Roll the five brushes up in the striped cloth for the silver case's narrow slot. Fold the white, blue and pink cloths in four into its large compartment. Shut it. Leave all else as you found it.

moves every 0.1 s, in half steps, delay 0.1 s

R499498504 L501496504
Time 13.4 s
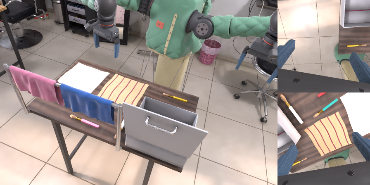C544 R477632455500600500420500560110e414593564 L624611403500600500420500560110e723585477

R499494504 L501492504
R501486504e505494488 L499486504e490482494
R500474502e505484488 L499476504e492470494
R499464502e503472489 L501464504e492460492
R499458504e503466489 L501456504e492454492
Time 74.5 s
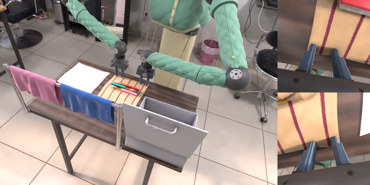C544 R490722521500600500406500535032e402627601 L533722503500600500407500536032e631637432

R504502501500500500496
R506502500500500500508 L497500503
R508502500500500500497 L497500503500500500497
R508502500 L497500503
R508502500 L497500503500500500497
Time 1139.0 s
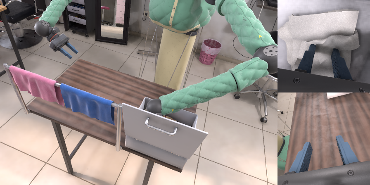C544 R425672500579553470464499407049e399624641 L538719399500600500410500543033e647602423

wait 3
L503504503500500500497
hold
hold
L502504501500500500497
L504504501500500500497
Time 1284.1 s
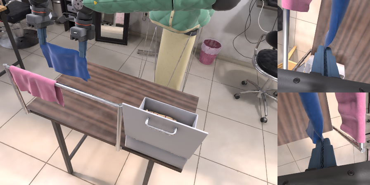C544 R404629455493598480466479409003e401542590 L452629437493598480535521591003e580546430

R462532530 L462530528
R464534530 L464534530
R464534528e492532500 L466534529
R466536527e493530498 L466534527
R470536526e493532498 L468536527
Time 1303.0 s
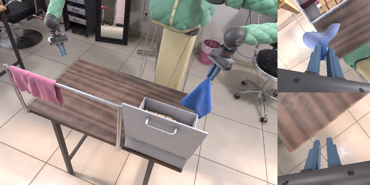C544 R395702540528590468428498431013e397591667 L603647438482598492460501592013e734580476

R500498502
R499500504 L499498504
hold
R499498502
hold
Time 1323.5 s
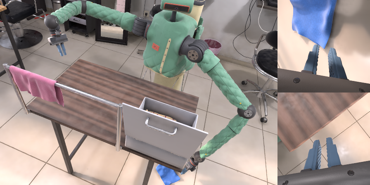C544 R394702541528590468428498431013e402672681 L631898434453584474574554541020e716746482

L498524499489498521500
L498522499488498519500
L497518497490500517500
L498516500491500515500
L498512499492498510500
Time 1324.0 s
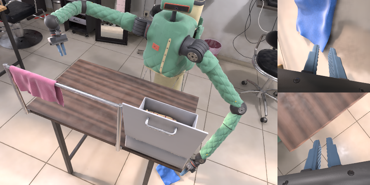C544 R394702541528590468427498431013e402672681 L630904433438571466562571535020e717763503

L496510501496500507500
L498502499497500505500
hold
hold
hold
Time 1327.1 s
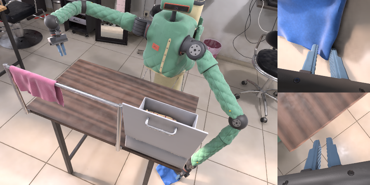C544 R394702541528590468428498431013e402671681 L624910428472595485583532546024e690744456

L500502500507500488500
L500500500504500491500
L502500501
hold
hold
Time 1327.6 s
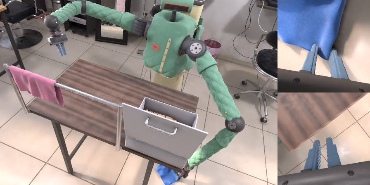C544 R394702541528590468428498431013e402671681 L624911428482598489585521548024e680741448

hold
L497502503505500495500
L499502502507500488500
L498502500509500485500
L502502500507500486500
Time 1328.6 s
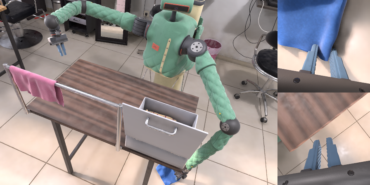C544 R394702541528590468428498431013e402671681 L624911428492600496587509549024e668737441

hold
L500498502500500500495
hold
L500498502500500500495
hold
L500498500500500500495
hold
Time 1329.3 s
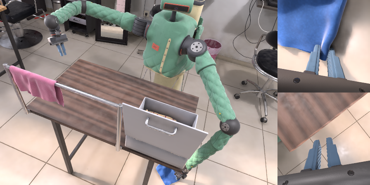C544 R394702541528590468428498431013e402671681 L624911428492600496587509549015e668737441

L498500500500500500497
hold
L500498502500500500497
L500498502500500500505
hold
hold
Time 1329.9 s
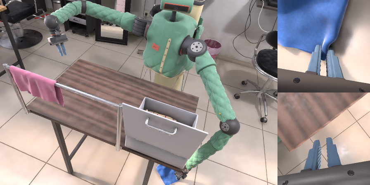C544 R394702541528590468428498431013e402671681 L624911428493600496587508549012e668737440

hold
L500500500500500500490
hold
hold
hold
hold
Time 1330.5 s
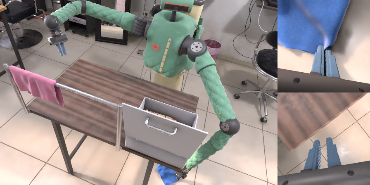C544 R394702541528590468428498431013e402671681 L624911428493600496587508549003e668737440

hold
L500492500e507500502
L502484500e515496502
L506478500e519490501
L506474500e519486501
L506470499502500500500e516480498
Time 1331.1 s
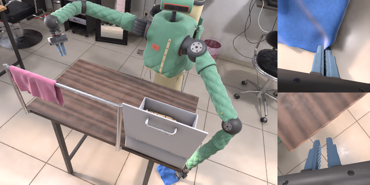C544 R394702541528590468427498431013e402672681 L625909428493600496587508549003e672736441

L506468500
L508464500e523478500
L510460498502500500500e533478506
L508458498e530476505
L510456498502500500500
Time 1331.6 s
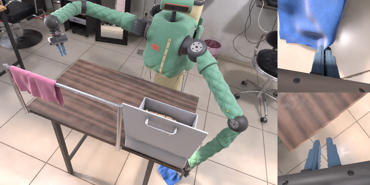C544 R394702541528590468428498431013e402672681 L627900427493600497587507549003e679730442

L509452496
L514450497502498500500
L515448494501496498500
L515444494501494498500
L515442494501494498500
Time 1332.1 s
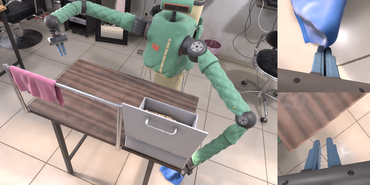C544 R394702541528590468428498431013e402672681 L630888426495600498586506550003e688720443

L518438491501494498500
L520436491501494498500
L522434490501494498500
L522434490501494498500
L520434489501494498500
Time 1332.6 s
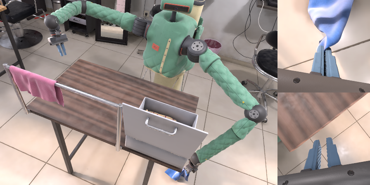C544 R394702541528590468428498431013e402672681 L635871424497600499583503555003e699709446

L522432490501494498500e533458514
L520432491501492498500
L521434493501492498500
L523432492501492496500
L521432493500490498500
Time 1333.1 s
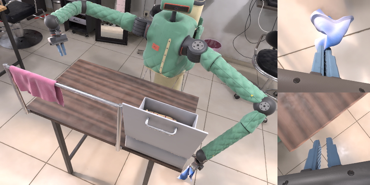C544 R394702541528590468428498431013e402672681 L640855421499600500580501560003e710698452

L519434493500490498500
L521432495500490498500
L519432493500488498500
L521432493498488499500
L519432493498488499500
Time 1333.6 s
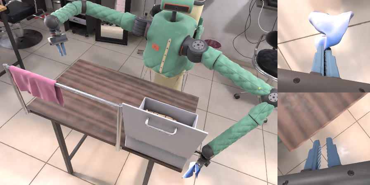C544 R394702541528590468428498431013e402672681 L646837419501600499574500567003e721690461

L521432493500488498500
L518432491500488498500
L519432493500488498500
L519432493500488498500
L519436495500490498500
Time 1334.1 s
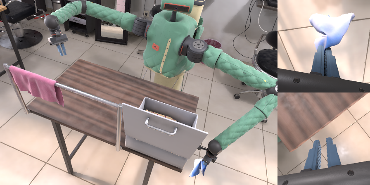C544 R394702541528590468428498431013e402672681 L651819417503600498566499575003e730684472

L517436494500490498500
L517438494500490498500e521492532
L516442496500490498500e518494530
L516448496500492498500e515494527
L513452495500492498500e513494517
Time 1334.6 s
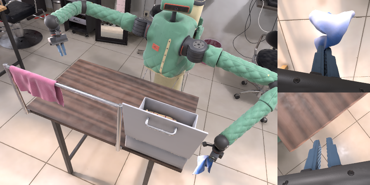C544 R394702541528590468428498431013e402672681 L655804416505600498559499581003e737680481

L512456497500492498500e510496516
L510460498498494499500e510498516
L510464498498494500500
L510468498500494500500
L508472498
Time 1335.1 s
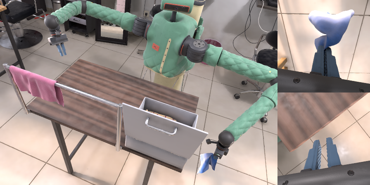C544 R394702540528590468428498431013e402672681 L658794415506600497555499584003e741679488

L506474499500496498500
L506478499
L504482499500496500500
hold
hold
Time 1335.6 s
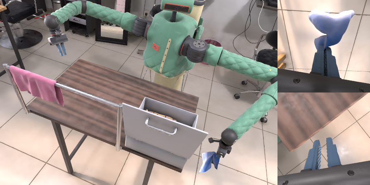C544 R394702541528590468428498431013e402672681 L660787414506600498551499586003e742678490

hold
hold
hold
hold
hold
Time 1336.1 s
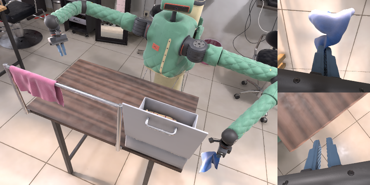C544 R394702540528591468428498431013e402672681 L660787414506600498551499586003e742678490

hold
hold
hold
hold
hold
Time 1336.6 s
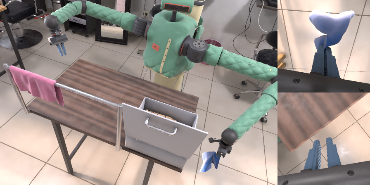C544 R394702541528591468428498431013e402672681 L660787414506600498551499586003e742678490

L500496502
hold
L500492502
Re499492494 L500490500e499496494
Re499488494 L500488500e498492492
Re497488495 L500486502e497490495
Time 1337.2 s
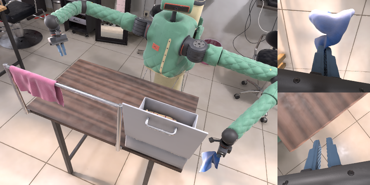C544 R394702541528591468427498431013e402671681 L660786414506600498551499586003e743677490

R500500502 L500484502e497488497
Re499484496 L500480500e497484495
Re499484496 L500480502e498484492
Re497482495 L500476502e497480497
Re499478496 L500474502e497478495
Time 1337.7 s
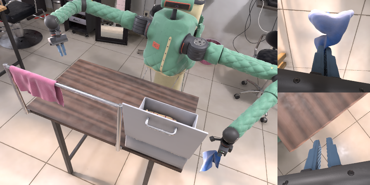C544 R394702540528591468428498431013e402668681 L660782414506600498551499586003e743674490

Re499476496 L500472502e496474491
Re497480497 L500472502e496476493
Re499474496 L498464500e497472495
R500500502e497474497 L498464500e496470493
Re497474495 L500466502e496468493
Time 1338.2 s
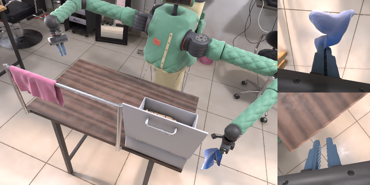C544 R394702540528591468428498431013e402662682 L660775414506600498551499586003e743667490

Re499468496 L500460500e497464495
Re497470495 L500462502e497466495
Re497470495 L500460502e497464495
Re497464495 L500454500e496456493
Re496464493 L500456502e494458493
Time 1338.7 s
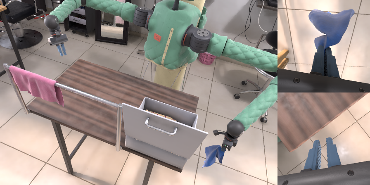C544 R394702540528590468428498431013e402654682 L660767414506600498551499586003e743657491

Re499466494 L500456502e496460493
Re496464493 L500454502e497458495
Re496462491 L500452502e496458493
Re496460491 L500450500e496454493
Re496460491 L500450502e496454493
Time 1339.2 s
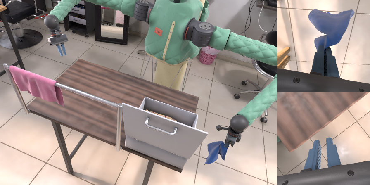C544 R394702540528591468428498431013e402645682 L660754414506600498551499586003e743646491

Re495460489 L500450502e496454493
Re495460489 L500450502e496454493
Re495460489 L500448500e496454493
Re495462487 L500448502e497454495
Re495464487 L500448502e497456495
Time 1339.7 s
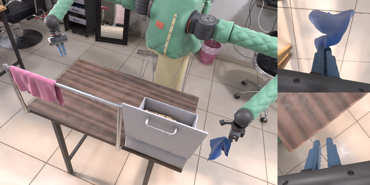C544 R394702540528590468428498431013e402634681 L660742414506600498551499586003e743633491

Re495466487 L500450502e497460497
Re495470487 L500452502e499466494
Re495470487 L500456502e497464495
Re494468485 L500456502e496460493
R500498502e494466485 L500458502e496460491
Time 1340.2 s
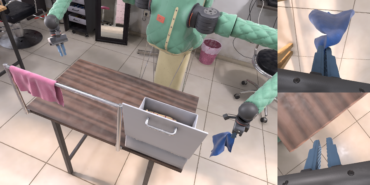C544 R394702540528591468428498431013e401625679 L660729414506600498551499586003e743622491

Re494464483 L500454502e496458493
Re494464483 L500452502e496456491
Re493464481 L500450502e496454491
Re493464481 L499450502e496454491
Re493464481 L499454502e496456491
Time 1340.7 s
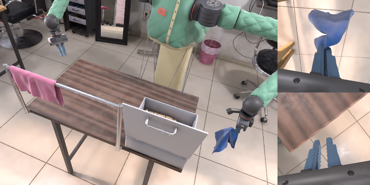C544 R394702540528590468428498431013e400615677 L660718414506600498551499586003e743610491

R500496502500500500500e493464479 L500454502e496456491
Re493464479 L500456502e495454489
Re493464479 L500456502e493454489
Re493468479 L500458502e495460489
Re493470481 L500458502e496462491
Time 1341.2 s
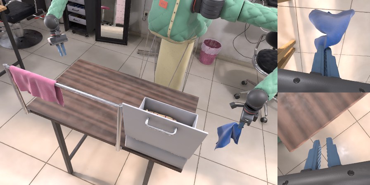C544 R394702540528590468428499431013e399606673 L660707414506600498551499586003e743598491

Re495474481 L500462502e496464491
Re496478483 L500464502e494468493
Re494476483 L500464500e498474492
Re495478481 L500466502e496472491
Re496486484 L501470504e494474493
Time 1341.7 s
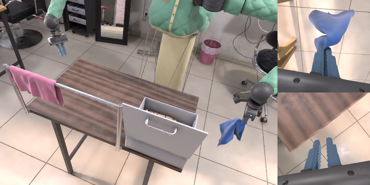C544 R394702540528590468428499431013e398598670 L660697414506600498551499586003e743588491

Re496484484 L500468502e496474491
Re496488484 L500474502e496480491
Re494484485 L500476502e498484490
Re497488486 L500478502e496482491
R500494502 L499482502e496488493
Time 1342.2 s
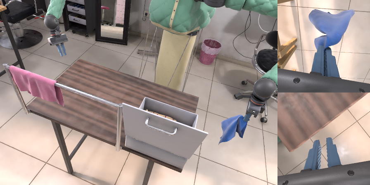C544 R394702541528590468428499431013e397593668 L660691414506600498551499586003e743582491

L498480500e496486493
L501488504e496492493
L500486502e496494493
L500490502e496494493
L500492502e496498493
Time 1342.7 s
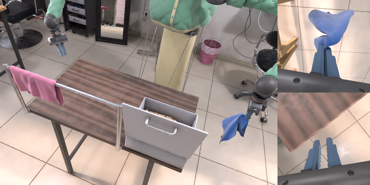C544 R394702540528591468428499431013e397592667 L660688414506600498551499586003e743579491

Le496500493
hold
hold
hold
R500496500500500500537 L501488504
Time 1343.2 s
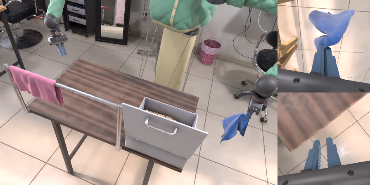C544 R394702541528591468428498431013e397591667 L660687414506600498551499586003e743579491

R501494498500500498500 L499478504500498500500
R503492497500498498500 L499472504500496500500
R503492497500498498500 L499470504500496500500
R505490495498498499500 L500466506500496500500
R505490495498498499500 L498464507500494502500
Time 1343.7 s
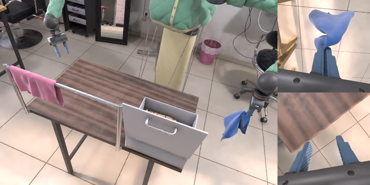C544 R395701539530590468428499430050e397591667 L660682414506600498549499587003e744578493

R505490495500498498500 L496460507500494502500
R505490495499496496500 L494458510500494500500
R504488493 L492456510500494500500
R506488492499496496500 L492454510500494502500
R508488492497496497500 L492454510500494502500
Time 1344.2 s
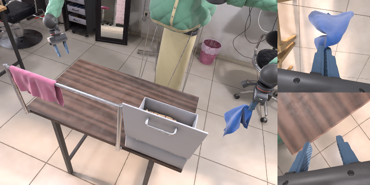C544 R396699537533589468430500429050e397592666 L658672416506600498544499590003e745577496

R508488492497496497500e494494483 L489450513500494502500
R508486492499496496500e494494483 L487450514500492502500
R508484490499496496500 L485450514500492500500
R510486489499496496500 L484450517500492500500
R509486487497496497500 L482452517500492502500
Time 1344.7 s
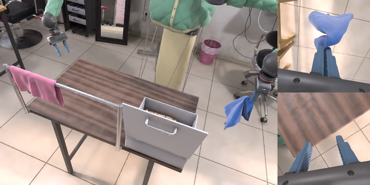C544 R398696534537587468433502426050e396591664 L655659419505600499539499592003e747578500

R509484487497494495500 L480454520500490502500
R510484489499494494500 L478456520500490502500
R512484489499496496500 L476458521500488502500
R511484487497494497500 L475460523500486502500
R511484487497494495500 L472462526500486500500
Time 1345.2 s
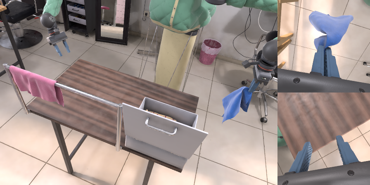C544 R401692530542585469436503423050e395591661 L649648424503600499529500596003e747577501

R512484489499496494500 L466464529500484502500
R512484489499496496500 L460464531500484502500e490508476
R511484487497494495500 L459466533500484502500e489510474
R513484486497494495500 L453466535500484502500e483506467
R512486489499494496500 L451468535500484502500e482502463
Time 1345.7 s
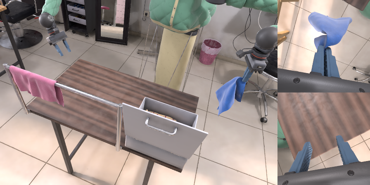C544 R404689527547583469440504420050e395591658 L640640430502600499517500599003e746579498

R512486489499494496500 L450470538500484500500e479504458
R511486487497496495500 L448472538500484500500
R511486487497496495500 L445474537500484502500
R512486489499494494500 L445476537500484502500
R514486488499494496500 L445480535500484502500
